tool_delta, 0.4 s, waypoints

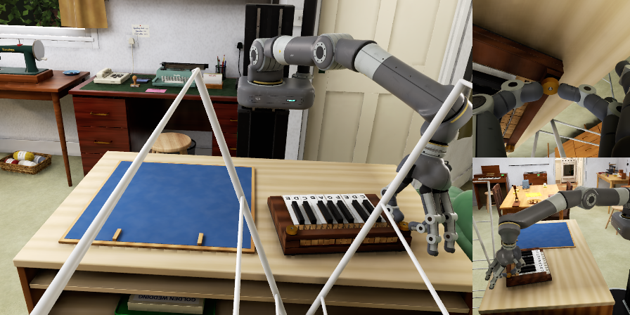R 415 503 749, -16 98 -15, 47 -5 -88, 18, tips 0 -23 158, 30 95 176, 0 19 161, -30 95 176. Base. Camera 570, 1 42 91, 100 -3 0

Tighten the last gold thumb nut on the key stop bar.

R500500501500500500508t500497500i500506497m500505500r500505497
